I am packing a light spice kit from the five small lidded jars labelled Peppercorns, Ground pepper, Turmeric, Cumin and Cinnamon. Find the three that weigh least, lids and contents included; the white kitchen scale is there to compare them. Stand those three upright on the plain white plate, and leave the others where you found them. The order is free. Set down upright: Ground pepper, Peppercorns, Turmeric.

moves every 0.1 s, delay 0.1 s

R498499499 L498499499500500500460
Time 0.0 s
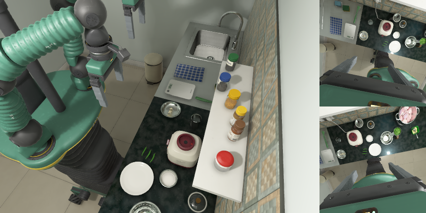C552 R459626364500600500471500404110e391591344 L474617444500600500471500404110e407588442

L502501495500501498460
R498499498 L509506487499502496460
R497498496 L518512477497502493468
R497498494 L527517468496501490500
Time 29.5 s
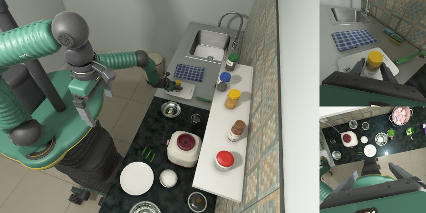C552 R453626345500600500471500404110e380589346 L535789528569558544554500416054e470678473

hold
hold
hold
hold
hold
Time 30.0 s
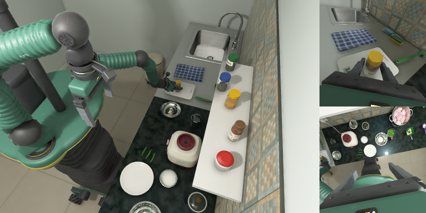C552 R453626345500600500471500404110e380589346 L536789528569558544554500416054e470678473

hold
L498497500
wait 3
L499498499500500499460
L499498499500500499460
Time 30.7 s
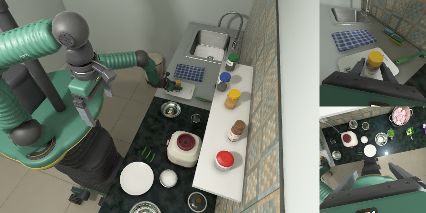C552 R453626345500600500471500404110e380589346 L535789528569557544554500416048e470678473

L499498500500500500460
L499498500500500500490
L499498500501500500490
L499498499501500500490
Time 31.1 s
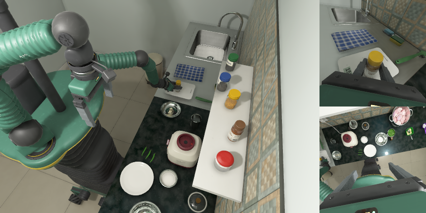C552 R453626345500600500471500404110e380589346 L535789528569557544554500416042e470678473

L499498499500500500500
hold
L498492499
L498482499
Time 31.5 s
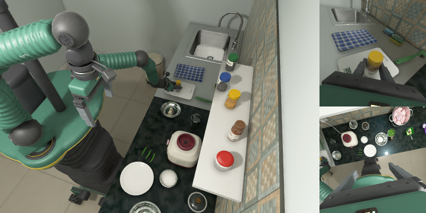C552 R453626346500600500471500404110e380589346 L535788528569558544554500416042e470677473

L499467498
L499454494500501500500
L500445487
L500441477
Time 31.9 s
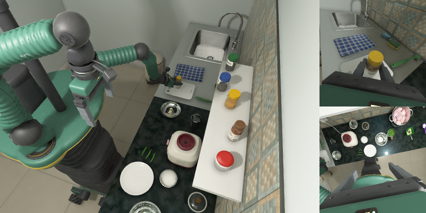C552 R453626346500600500471500404110e380589346 L535771526569558543553500415042e471659471

L500443466500501500500
L501448456500503499500
L503454450501506499500
L503458447501508500500
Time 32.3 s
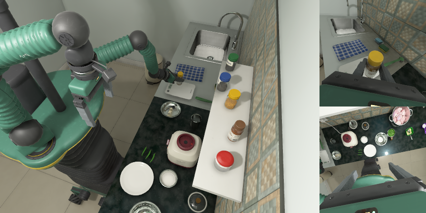C552 R453626345500600500471500404110e380589346 L536750509572557540549500413042e469637460

L502459445500509500500
L502459444500509500500
L502459445500509500500
L502459445500509500500
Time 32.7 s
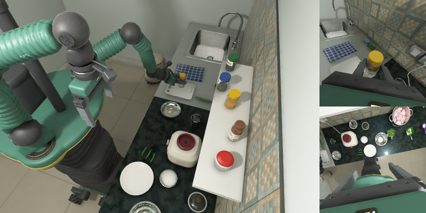C552 R453626345500600500471500404110e381589346 L538733486576558531537500407042e462621448

L502460444500511500500
L502460443500512499500
L502459443500514499500
L502459443500515500500
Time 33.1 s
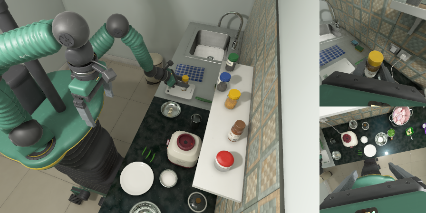C552 R453626345500600500471500404110e381589346 L539719465580557520524500403042e454611441

L501459443500516500500
L501459443500515500500
L501459443500514500500
L501459443500514500500
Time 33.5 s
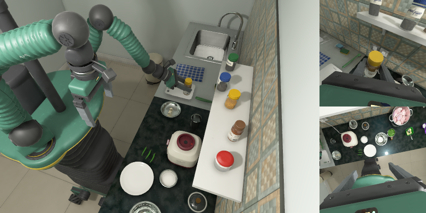C552 R452626345500600500471500404110e381589346 L540700439582558500500500400042e437598437

L501459443500513500500
L501460445499512500500
L501460445499512499500
L500460445500511499500
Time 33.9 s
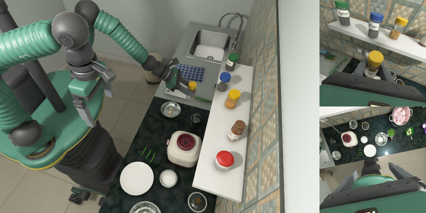C552 R452626345500600500471500404110e381589346 L541684415580558485481500402042e427594436

L503461445500511500500
L509462444500510500500
L519468447500509499500
L530475449499509499500
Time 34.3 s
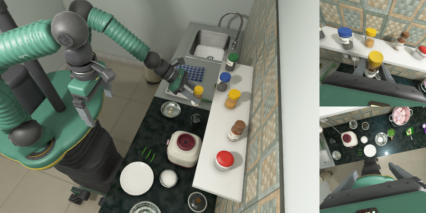C552 R452626345500600500471500404110e381589346 L544670394577558475469500405042e425593434

L541483456499507499500
L551491464499505499500
L554497471
L552500477499501499500
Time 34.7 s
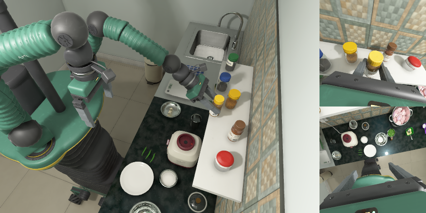C552 R453626345500600500471500404110e380589346 L566665374574558467460500408042e445605427

L544500482
L532500487
L518499493
L506498498
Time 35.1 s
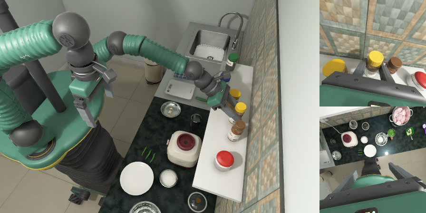C552 R453626345500600500471500404110e380589347 L581666368574558467459500409042e457619421

hold
L498497502
hold
L499502502
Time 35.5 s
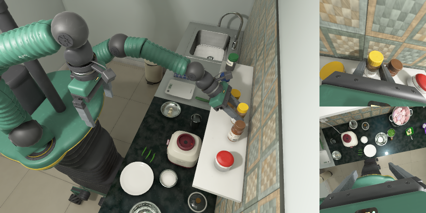C552 R452626345500600500471500404110e380589347 L581665368575557467460500409042e458620421

L500508502
L499512502
L499511502
L498506502
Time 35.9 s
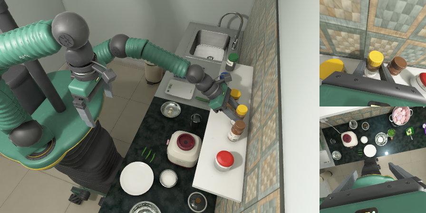C552 R453626345500600500471500404110e380589346 L582670368575557467460500409042e459620421

hold
L498499500500500500513
hold
hold
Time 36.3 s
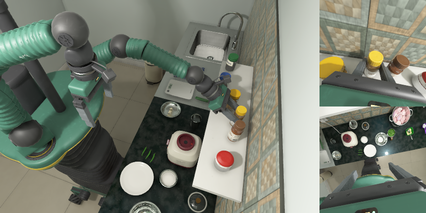C552 R452626345500600500471500404110e380589347 L582671369575557467460500409052e459621421

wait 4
L498498501
hold
L498499501
L498499501
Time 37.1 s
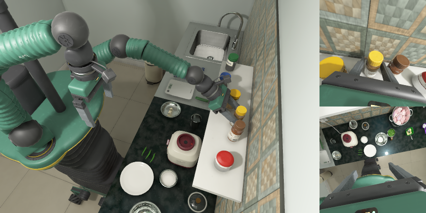C552 R452626345500600500471500404110e380589346 L582671369575557467460500409055e459621421

hold
hold
L490496504
L480493508
L469490514
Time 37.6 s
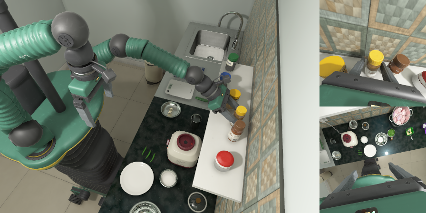C552 R453626345500600500471500404110e380589346 L580671370575557467460500409055e455616423

L461489520
L460490531501497502500
L464493541502493503514
L475497546502491505500
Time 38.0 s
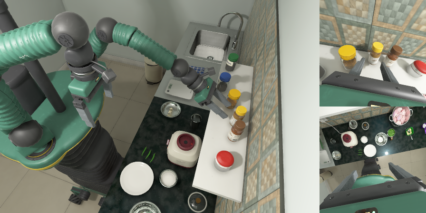C552 R452626345500600500471500404110e380589346 L566667378575558468461500408055e445605428

L486501545502491506500
L493503538501492505500
L496503528501494503500
L497500515501496502500
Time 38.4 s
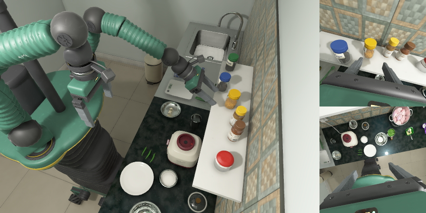C552 R452626345500600500471500404110e381589346 L559668396575563479473500404069e437599431

hold
hold
hold
hold
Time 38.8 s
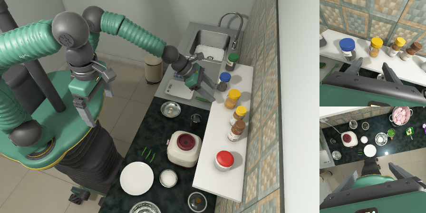C552 R452626345500600500471500404110e380589346 L558668400574564482476500403069e436598431

hold
L507501498
L517504496
L528506492
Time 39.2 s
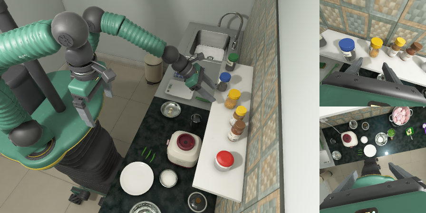C552 R452626345500600500471500404110e380589346 L561669399574564482476500403069e439600430

L536508490
L538509490
L534508491
L526505493
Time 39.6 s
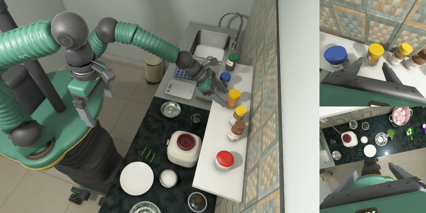C552 R453626345500600500471500404110e380589346 L574672396574565482476500403069e450609428

L517502495
L507499497
L501498499
hold
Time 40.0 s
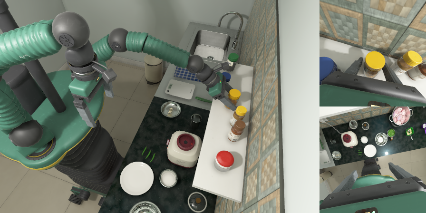C552 R453626345500600500471500404110e380589347 L583675393574565482476500403069e457617426

hold
L498499500500500500460
L498499500500500500460
L498498500500500500460
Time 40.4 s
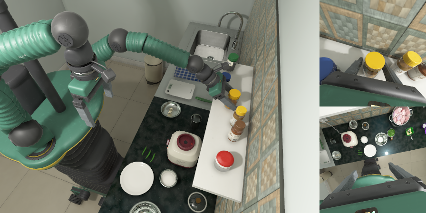C552 R452626345500600500471500404110e380589346 L583675393574564482476500403057e457617426

L498498500500500500460
L498498500500500499490
L498498500500500499490
L498498500500500500490
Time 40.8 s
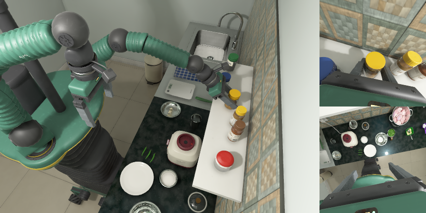C552 R453626345500600500471500404110e380589346 L583675393575564482476500403051e457617426

L499498500
hold
hold
hold
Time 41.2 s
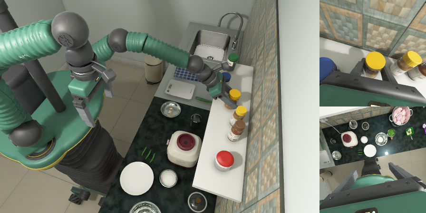C552 R453626345500600500471500404110e380589346 L583675393574564482476500403051e457617426

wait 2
L493489501
L485481504
L467482508
L449489513
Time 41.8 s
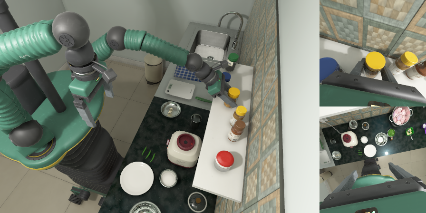C552 R453626345500600500471500404110e380589346 L579671395575564482476500403051e451610427

L439495520
L438502526500498501500
L447513536500496501500
L459524545500494501500
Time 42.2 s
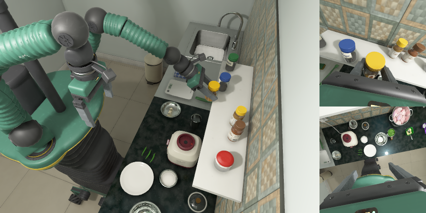C552 R452626345500600500471500404110e380589346 L558669402575563482477500403051e435598432

L475533551500492501500
L487539555500490501500
L493541556500489501500
L495541556501489500500
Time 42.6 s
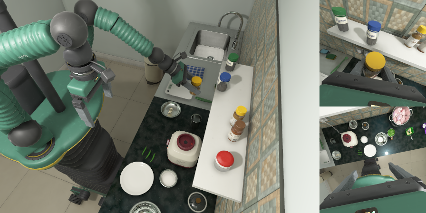C552 R452626345500600500471500404110e381589346 L545685426576564492490500401051e431595438

L494540556501489500500
L493539555500489500500
L493539555500490500500
L494540555500490500500
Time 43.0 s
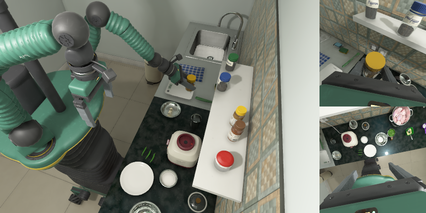C552 R453626345500600500471500404110e380589346 L543703449577564504506500400051e441601443

L494540554500489500500
L494540554500489500500
L494539554501489500500
L493539554501489500500
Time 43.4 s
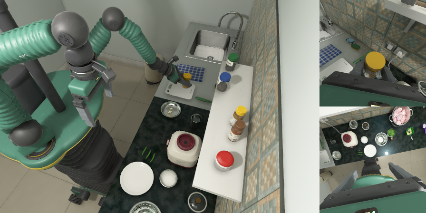C552 R453626345500600500471500404110e380589346 L542719470575564515520500402051e451608449

L493539554500489500500
L493539554500490500500
L493539553500490500500
L494539553500490500500
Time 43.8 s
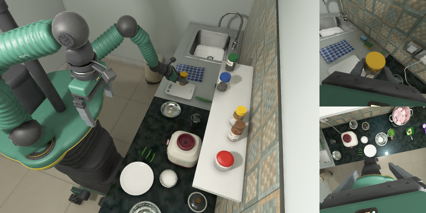C552 R453626345500600500471500404110e380589346 L539739497571564528536500407051e463626461

L494539553500491500500
L494540552501491500500
L494545546501492499500
L495550538501493499500
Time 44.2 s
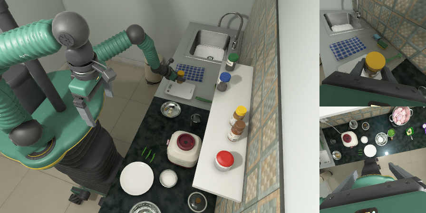C552 R453626346500600500471500404110e380589346 L537758520567565537548500413051e468646472

L496552526500495500500
L497551515
L498541506
L499528500
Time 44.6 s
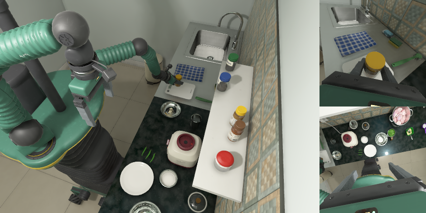C552 R453626346500600500471500404110e380589346 L536782530565565541553500415051e469668478

L499512498
L499502498
hold
hold
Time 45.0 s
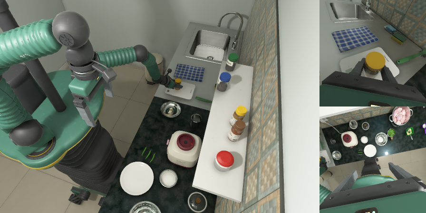C552 R453626345500600500471500404110e380589346 L536787530565565541553500415051e468672477

hold
hold
L500497499
hold
hold
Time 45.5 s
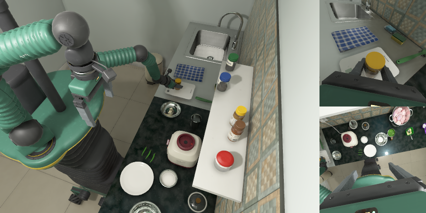C552 R453626346500600500471500404110e380589346 L536787530565565541553500415051e468672477

L499497499
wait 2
L498504499
L498510498
L498511498
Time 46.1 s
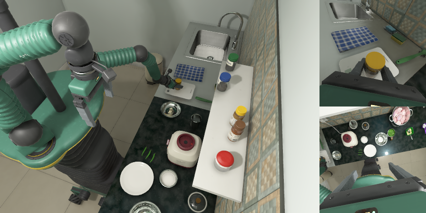C552 R453626345500600500471500404110e380589346 L536789530565565541553500415051e468675477

L498509499
L498504499
L498500499500499499511
hold
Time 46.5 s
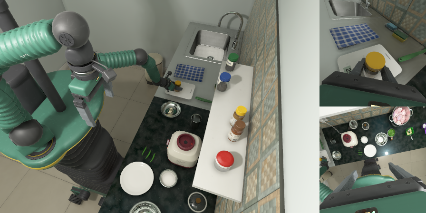C552 R453626346500600500471500404110e380589346 L536793530565564541553500415051e468678477

L499498499500500500500
hold
hold
hold
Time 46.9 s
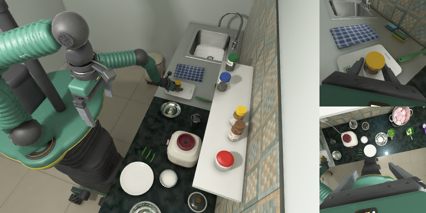C552 R453626345500600500471500404110e380589346 L536793530565564541554500416062e468678477

hold
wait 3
L498498499500500500460
L498498499500500500460
L499498500500500500460
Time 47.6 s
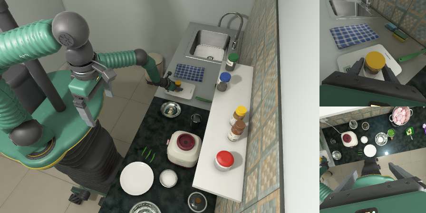C552 R453626345500600500471500404110e380589346 L536793530565564541554500416051e468678477

L499498500500500500490
L499497499501500500490
L499497499501500500490
hold
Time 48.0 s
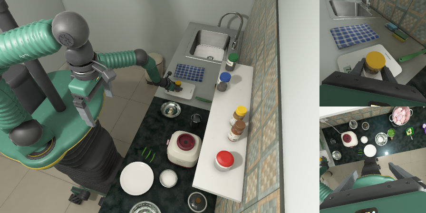C552 R453626346500600500471500404110e380589346 L536793530564564541554500416051e468678477

hold
L498492499
L498481499
L499467497
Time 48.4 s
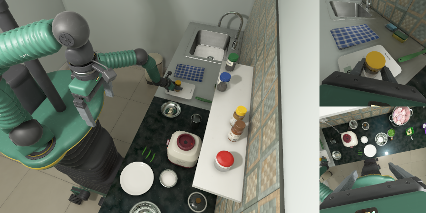C552 R453626346500600500471500404110e380589346 L536790530565564541554501416051e468675477

L498453494
L497444487500502500500
L495441477500503500500
L492446464500505500500
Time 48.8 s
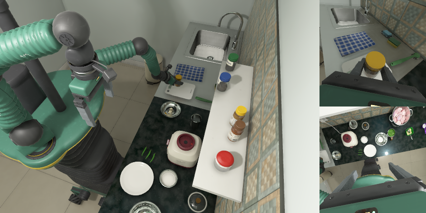C552 R453626346500600500471500404110e380589346 L535768524565564540552501414051e469652473

L490456451500507499500
L488468442500509499500
L488478437500510500500
L487485434500511500500
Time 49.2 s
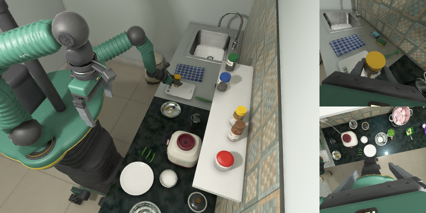C552 R452626345500600500471500404110e380589346 L531755505570564533543500410051e468638466

L487489433500512500500
L487491432500513500500
L486491432499514500500
L485492432500515500500
